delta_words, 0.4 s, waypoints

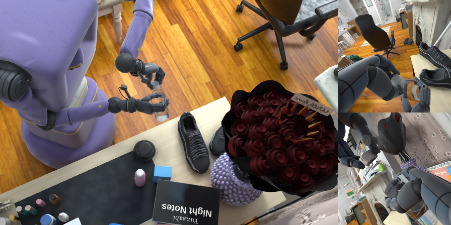R 81 1437 667, 85 9 52, 51 -38 -77, 34, tips 17 19 105, 26 69 106, 7 69 106. L 47 1340 686, 21 93 -31, -66 -10 -75, 22, tips 17 -18 105, 26 -56 107, 7 -56 107. Camera 2337, 7 92 39, 100 -8 0

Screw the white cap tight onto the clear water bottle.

R right 0 tipaway 0 close 15t501523494i500481496m500491499 L right 1 down 7 near 2 cw 2 close 15t503470489i500520491m500512496
